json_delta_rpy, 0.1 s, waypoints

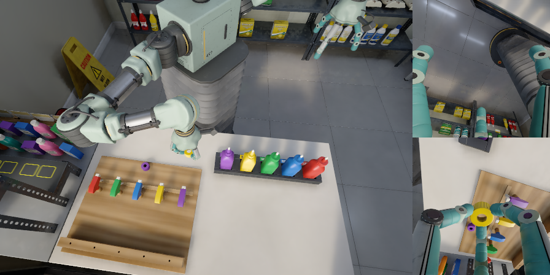R 317 -373 221, 0 0 -100, 38 -93 0, 29, tips 0 -21 146, 20 12 146, -20 12 146. L 452 199 415, 0 0 -100, 0 -100 0, 142, tips 0 82 147, 71 -41 147, -71 -41 147. Base. Camera 581 -548 879, -34 34 -88, 72 69 -1

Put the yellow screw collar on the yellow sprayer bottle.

{"right": {"position": {"x": 82.6, "y": 77.7, "z": 4.2}, "rotation": {"roll": 0.2, "pitch": -0.2, "yaw": 25.2}, "grip": 0.10, "thumb": {"thumb_x": 0.0, "thumb_y": 14.4, "thumb_z": -6.5}, "index": {"index_x": -20.5, "index_y": -10.0, "index_z": -10.1}, "middle": {"middle_x": 20.0, "middle_y": -11.0, "middle_z": -10.5}}, "left": {"position": {"x": -0.7, "y": -0.3, "z": 0.2}, "rotation": {"roll": -0.1, "pitch": -0.1, "yaw": 0.0}}, "base": {"forward": -0.4, "left": -0.3, "turn_left": 0.0}}
